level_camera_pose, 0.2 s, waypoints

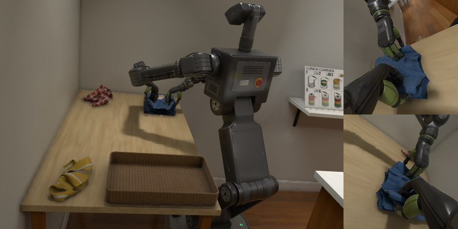R 94 660 1802, -5 100 -3, -99 -5 10, 26, tips 15 30 124, 21 70 125, 4 73 126, -13 66 122, -28 68 109. L -50 652 1791, -10 99 -6, -87 -11 -48, 34, tips 15 -23 124, 21 -73 125, 4 -71 125, -13 -67 122, -27 -69 109. Base. Camera 722, 5 38 93, 99 -13 0
R524665700495600497401495510026t500500500i500500500m500500500r500500500l500500500 L487663698490599494413489452034t500500500i500500500m500500500r500500500l500500500 B500500500

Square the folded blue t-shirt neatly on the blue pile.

Ri500499500r500499500 L487663698486599492414484452034t500499500l500499500
